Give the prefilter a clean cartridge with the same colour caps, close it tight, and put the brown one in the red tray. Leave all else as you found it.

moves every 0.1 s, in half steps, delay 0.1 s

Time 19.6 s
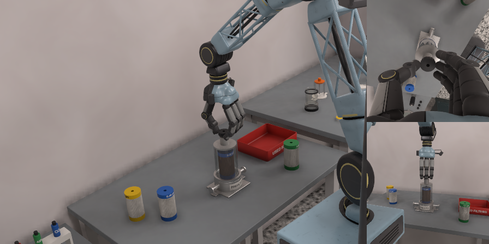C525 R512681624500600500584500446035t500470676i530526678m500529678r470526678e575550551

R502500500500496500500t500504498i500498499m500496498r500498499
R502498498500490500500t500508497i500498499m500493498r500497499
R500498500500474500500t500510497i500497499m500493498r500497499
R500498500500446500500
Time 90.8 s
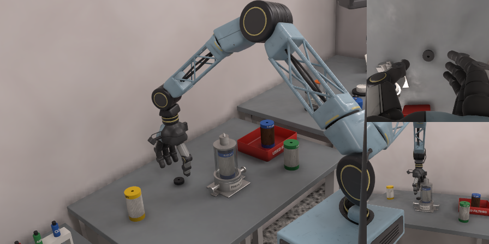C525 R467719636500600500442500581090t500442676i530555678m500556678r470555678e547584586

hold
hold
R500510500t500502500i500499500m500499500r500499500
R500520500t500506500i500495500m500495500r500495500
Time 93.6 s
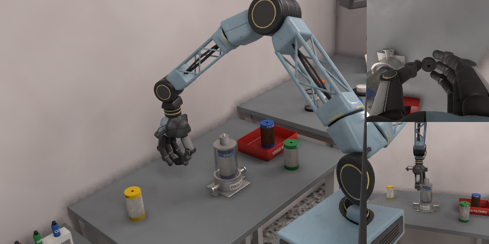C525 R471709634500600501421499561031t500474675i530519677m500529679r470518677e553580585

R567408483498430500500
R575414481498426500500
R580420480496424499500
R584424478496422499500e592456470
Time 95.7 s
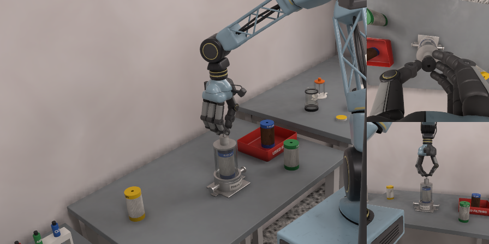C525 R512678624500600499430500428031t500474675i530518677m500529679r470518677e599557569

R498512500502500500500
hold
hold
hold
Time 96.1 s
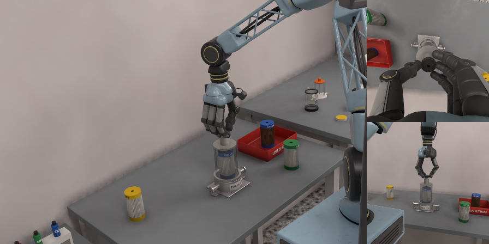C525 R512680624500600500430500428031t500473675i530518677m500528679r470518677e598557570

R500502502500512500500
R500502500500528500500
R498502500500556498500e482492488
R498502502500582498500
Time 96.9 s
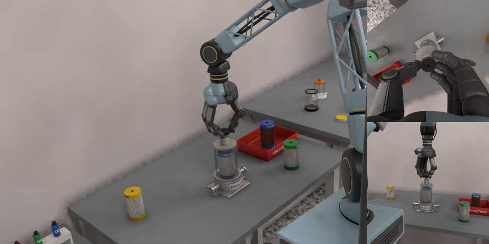C525 R512680624500600500401500489031t500473675i530518677m500528679r470518677e592554564

R499502504500602500500e475492481
R499502504500600500500
R501502504502598498500
R502502502502598498500
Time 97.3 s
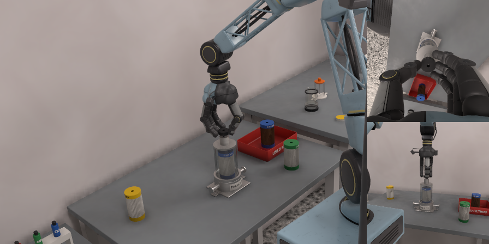C525 R512680624499600499417500556031t500473675i530518677m500527679r470518677e586552559

R501502504500598498500
R501502504500598498500e482498490
R501502504500598498500
R504502503502598498500
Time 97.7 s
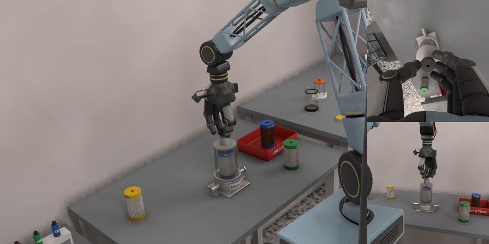C525 R512680624500600500470500595031t500472676i530518677m500527678r470518677e582551555

R504502503502598498500
R504502503500598498500
R504502503500598500500
R504502503502598500500
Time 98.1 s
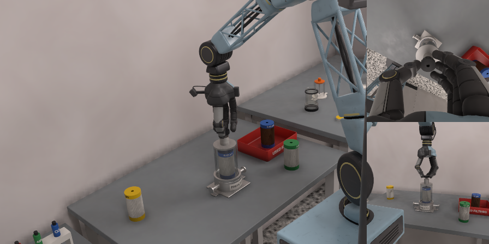C525 R512680624500600500535500594031t500472676i530518677m500527679r470518677e578550552

R504502503502598498500e486498489
R504502503500598498500
R504502501500598498500
R504502501500598498500
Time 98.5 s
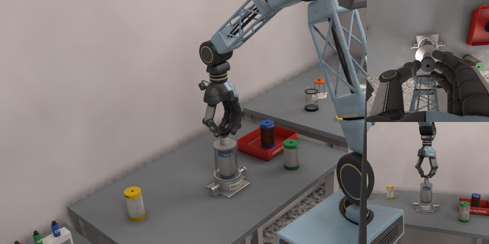C525 R512681624500600500586500551031t500472676i530518677m500527679r470518677e575550550

R504502501500598498500
R504502501500598498500
R504502501502598498500
R502502500502598498500e487500491
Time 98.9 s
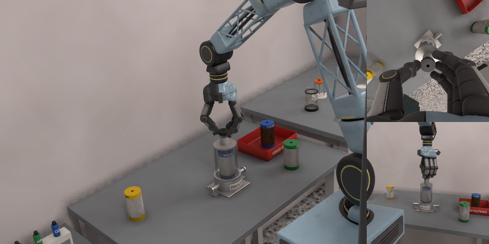C525 R512681624500600500599500487031t500472676i530518677m500527679r470518677e571549547

R502500500500596498500
R502502500500570498500
R502502500500534500500
R502500500500508500500
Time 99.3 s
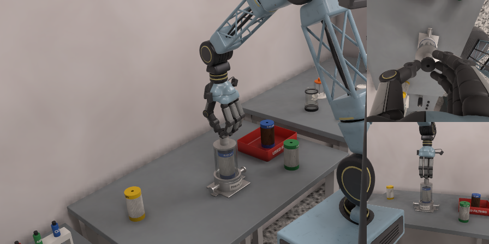C525 R512681624500600500573500432031t500472676i530518677m500527679r470518677e568549545

hold
hold
Rt500506499m500493498
R502502498t500501500m500498500
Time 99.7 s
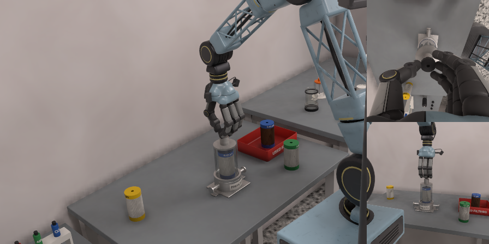C525 R512681624500600500571500429031t500472676i530518677m500527679r470518677e568549545

R500502498500498500500t500499500m500501500
R500502498500492500500i500501500r500501500
R500502498500462500500t500499500i500502500m500501500r500502500
R500502498498430500500m500501500
R500500498498410500500t500497500i500504500m500504500r500505500
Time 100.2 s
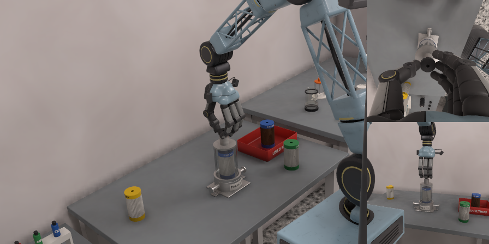C525 R512681624500600500577500436035t500470676i530519677m500528679r470519677e569549545

R500500500498406502500t500492500i500511501m500507500r500511501
R500500498500404502500t500491499i500512501m500505499r500512501
R500500500500406502500t500494500i500510501r500509501
R500500500500406502500t500499500e521500515
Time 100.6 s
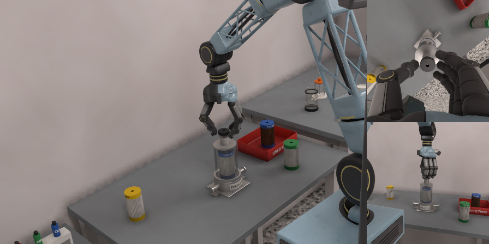C525 R512681624500600500600500495046t500464676i530528677m500534679r470528678e571549547

R500500500498406502500t500502500r500503500
R502500500500406502500
R500500500500406502500t500502500r500501500
R498498500500406500500m500499500
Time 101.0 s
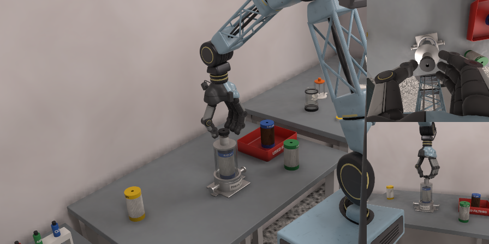C525 R512681624500600500582500557048t500463676i530533678m500534678r470533678e575549550

R500498500498406500500
R500500500498406500500
R500500500500406502500e523504517
R500500500500406502500
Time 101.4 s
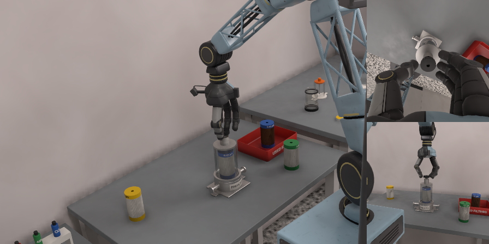C525 R512681624501600500530500595046t500464676i530533678m500534678r470534678e578550553

R502500500500406502500
R500502500498406502500
R500500500498404502500
R500500500498404500500
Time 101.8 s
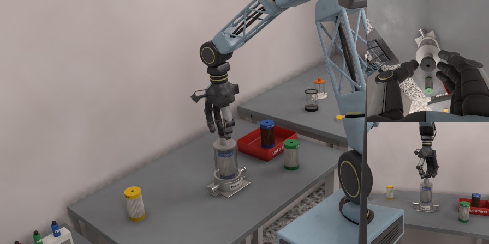C525 R512681624500600500465500594046t500464676i530533678m500534678r470534678e582551556

R500498500500402500500e524508521
R500500500500402502500
R502500500500402502500
R502500500498402502500
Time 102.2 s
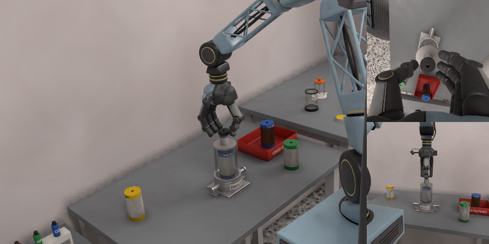C525 R512681624500600500414500551046t500464676i530533678m500534678r470534678e587552560

R498500500498402500500
R500500502500400500500e531514529
R500500500500398502500
R500500498500398502500
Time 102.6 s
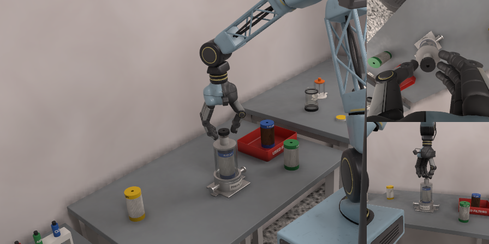C525 R512681624500600500401500484046t500464676i530533678m500533678r470534678e592554564

R500502500498398500500
R498500500500398500500
R500500500500398502500e539526539
R502500500500398502500
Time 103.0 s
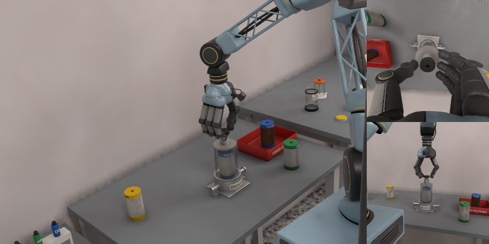C525 R512681624500600500436500423046t500464676i530533678m500533678r470534678e598558570

R502502500498398502500
R498502500498396500500
R498500500500394500500
R500500500500394500500e541544549
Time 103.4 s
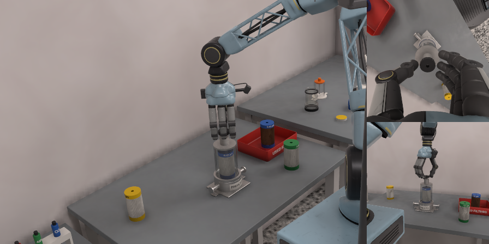C525 R512681624500600500502500400046t500464676i530533678m500533678r470534678e607564579

R500500500500396502500
R500500500498398502500
R500500500498398500500
R500500500500404500500
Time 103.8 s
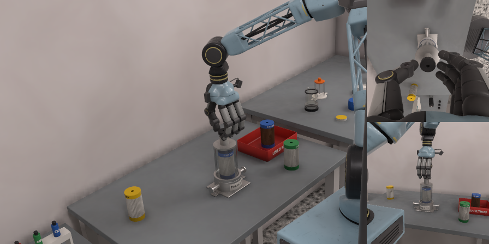C525 R512681624500600500568500427046t500464676i530533678m500533678r470534678e615573588

R500502500500438500500
R500500500500474500500
R498500500500496500500
hold
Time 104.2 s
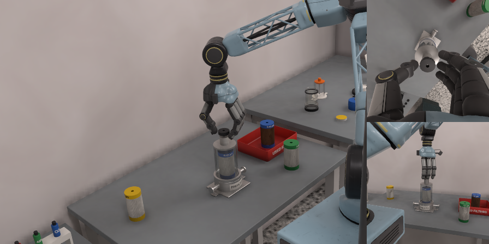C525 R512681624500600500594500465046t500464676i530533678m500533678r470534678e619579594

hold
Rt500503500i500497500m500497500r500497500e506512509
R500500498500502500500t500507500i500494500m500493500r500493500e511520517
Rt500510500i500490500m500490500r500490500e510522518
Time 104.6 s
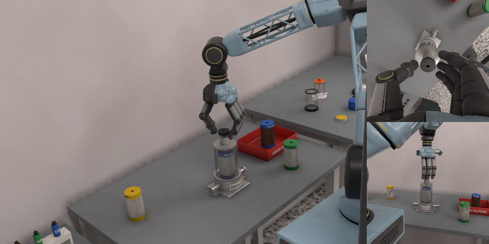C525 R512681624500600500594500465045t500464676i530533678m500533678r470533678e619580594

R500500500500502500500t500501500i500500501m500499500r500500501e509520514
Rt500503499i500500499m500499499r500500499e504514509
R500500500500502500500t500506498i500500499m500497499r500500499
R500500500500510500500t500508498i500497499m500495499r500497499
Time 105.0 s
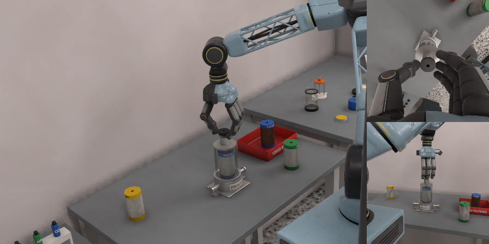C525 R512681624500600500593500464036t500469676i530528678m500529678r470528678e621584597

R500500498500522500500t500507498m500495499e488474481
R500500498500552500500t500508498i500496500m500493499r500496500
R502498498500582500500t500508498
R502498500500600500500t500508498i500497500
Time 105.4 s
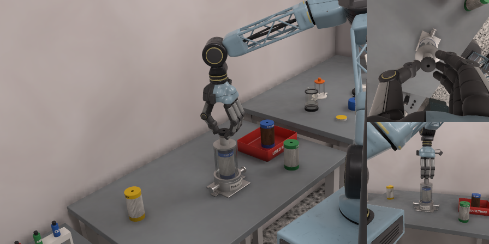C525 R512681624500600500586500449032t500472675i530525677m500528678r470525677e619579594

R502498500500604498500t500509498m500493499r500498500
R502500500500604498500i500498499m500493498
R502500498500604498500m500492498r500498500
R502498498502604498500i500499500
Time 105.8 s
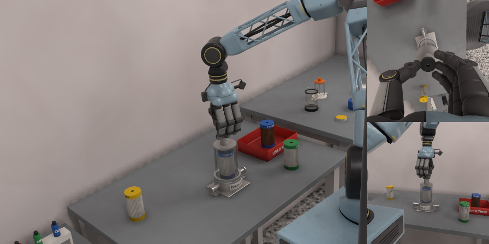C525 R512681624500600500533500406031t500472675i530522677m500527678r470522677e612569585

R502498498502606498500
R502498498500606500500e464466456
R502498498500604500500
R502500498500604498500
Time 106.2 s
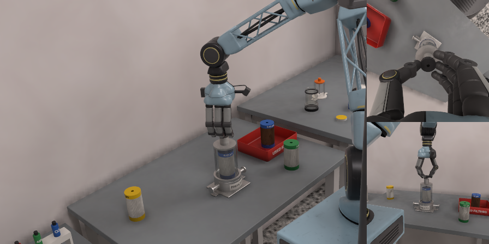C525 R512681624500600500462500407031t500472676i530521677m500527678r470521677e604561576

R501498496500604498500t500509498i500499500m500491498r500499500
R501498496502604498500e466478465
R501498496502604498500
R498500498500602498500t500510497i500498499m500490497r500499499
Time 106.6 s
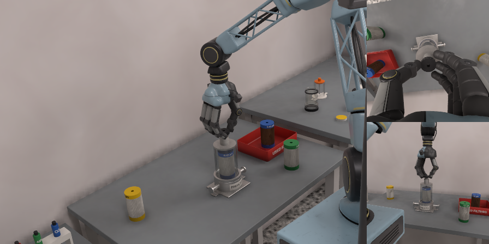C525 R512681624500600500411500455031t500473676i530521677m500528679r470520677e596556568

R498500498500602500500
R498500498500600500500
R498498498502600498500
R498500498500600498500
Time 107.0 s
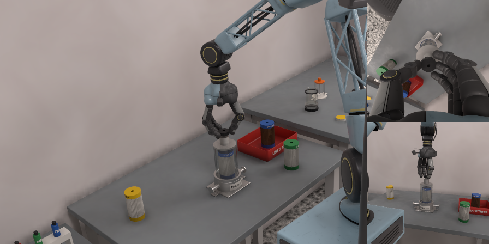C525 R512681624500600500403500523031t500473676i530519676m500528678r470519676e590553562

R498498500500600498500e477492481
R498498500500600498500
R498500500502598498500
R498498500502596498500
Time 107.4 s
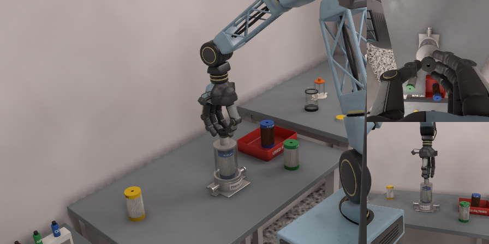C525 R512681624500600500440500580031t500473676i530519676m500528678r470519676e585552558

R498498500502596500500
R498498502500596500500
R500498502500596500500e484498489
R500500502500594498500
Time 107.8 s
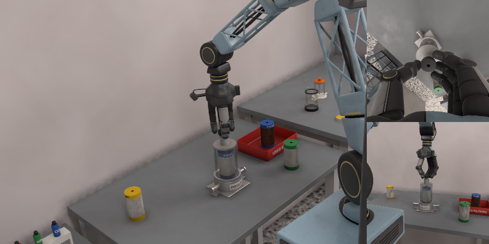C525 R512681623500600500502500600031t500473676i530519676m500528678r470519676e580550554

R500498502502594498500
R500498502502594498500
R502498502500596498500
R502498502500596498500
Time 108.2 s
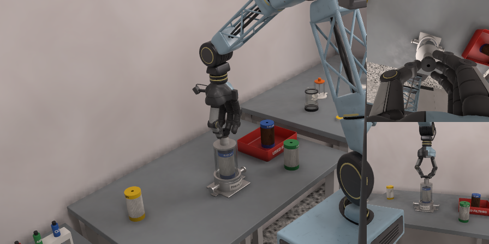C525 R512681623500600500563500578031t500473676i530519676m500528678r470519676e577550551

R502498502502596498500e487498491
R502498500502594498500
R504498501502594500500
R504498501500596500500
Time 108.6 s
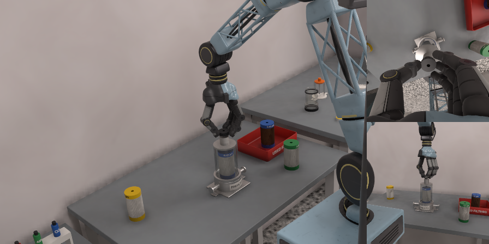C525 R512681624500600500597500523031t500473676i530519676m500528678r470519676e573549549

R504498501500596498500
R504498501500596498500
R504498501500594498500
R504498499500576498500
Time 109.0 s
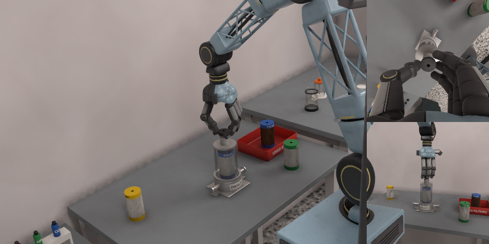C525 R512681624500600500591500458031t500473676i530519676m500528678r470519676e570549547

R504498499500540498500
hold
R504498499
hold
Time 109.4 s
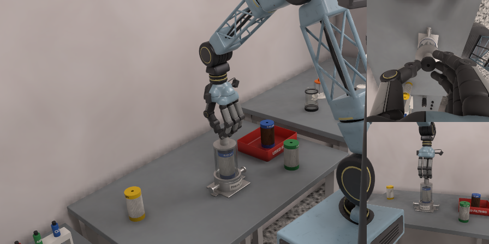C525 R512681624500600500571500430031t500473676i530519676m500527678r470519676e568549545

Rt500507498m500492498
Rt500502499m500497499
Rt500499500m500501500
R504500499500498500500i500501500r500501500
R502502498500492500500i500502500m500501500r500502500
R502502500500462500500t500500499m500501500
R502502500498428500500t500498500i500504500m500503500r500504500e518502514
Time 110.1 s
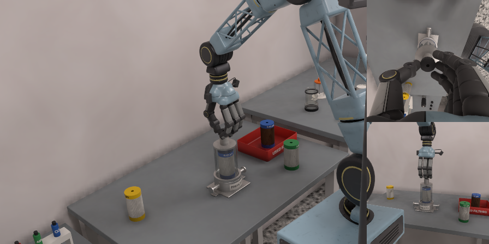C525 R512681624500600500572500431034t500471676i530520676m500528679r470520676e568549545

R500500498498410500500t500494500i500509501m500506500r500509501
R500500498498406502500t500492499i500511501m500506499r500511501
R500498498500406502500t500493499i500509501m500504499r500509501
R500500500500406502500t500498500i500506501m500501500
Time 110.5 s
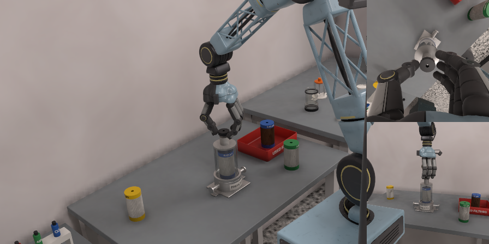C525 R512681624500600500598500479044t500466676i530528677m500533678r470528677e571549548

R500500502500406502500m500499500r500503501
R500500500498406502500
R500500500498406500500t500501500
R500500500500406500500e521502517
